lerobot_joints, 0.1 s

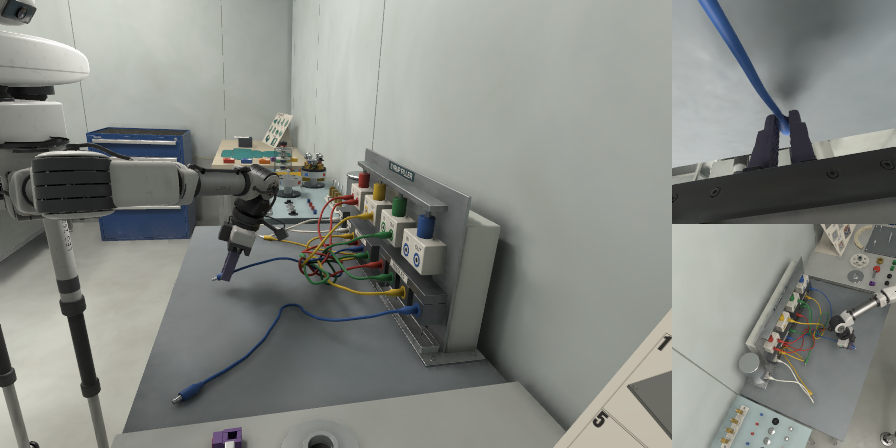R joints 44 104 -94 115 116 -95 -133, 601 75 844, -32 -15 -94, 38 -92 2, 13. Torso joints 539. Base. Camera 926 -680 1240, -10 94 -32, 99 13 5
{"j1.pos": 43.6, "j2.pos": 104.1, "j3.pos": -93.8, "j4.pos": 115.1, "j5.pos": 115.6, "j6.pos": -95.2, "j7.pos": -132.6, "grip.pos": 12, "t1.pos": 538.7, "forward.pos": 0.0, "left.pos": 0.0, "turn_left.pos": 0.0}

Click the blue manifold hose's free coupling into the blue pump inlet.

{"j1.pos": 44.4, "j2.pos": 107.4, "j3.pos": -91.2, "j4.pos": 110.5, "j5.pos": 121.8, "j6.pos": -97.2, "j7.pos": -129.3, "grip.pos": 0, "t1.pos": 538.1, "forward.pos": 0.2, "left.pos": 0.0, "turn_left.pos": 0.0}
